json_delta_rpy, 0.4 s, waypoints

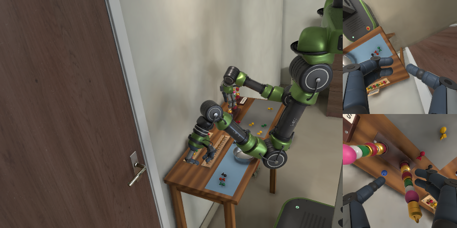R 607 -188 904, 0 1 -100, -74 67 1, 60, tips 0 -39 138, 12 38 139, -12 38 139. L 424 488 1029, 0 0 -100, 50 86 0, 24, tips 0 21 130, 12 -21 130, -12 -20 131. Base. Camera -116 1335 1880, 52 -68 -51, -83 -53 -15

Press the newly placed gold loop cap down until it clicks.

{"right": {"position": {"x": -0.4, "y": 0.0, "z": -28.0}, "rotation": {"roll": 0.0, "pitch": -0.2, "yaw": 0.0}, "thumb": {"thumb_x": 0.0, "thumb_y": 0.1, "thumb_z": 0.1}, "index": {"index_x": 0.0, "index_y": -0.7, "index_z": -0.5}, "middle": {"middle_x": 0.0, "middle_y": -0.1, "middle_z": 0.1}}, "left": {"position": {"x": 0.0, "y": 0.1, "z": -0.1}, "thumb": {"thumb_x": 0.0, "thumb_y": -0.1, "thumb_z": 0.1}, "index": {"index_x": 0.0, "index_y": 0.1, "index_z": -0.5}, "middle": {"middle_x": 0.0, "middle_y": 0.3, "middle_z": -0.1}}, "base": {"forward": -0.2, "left": 0.1, "turn_left": 0.0}}
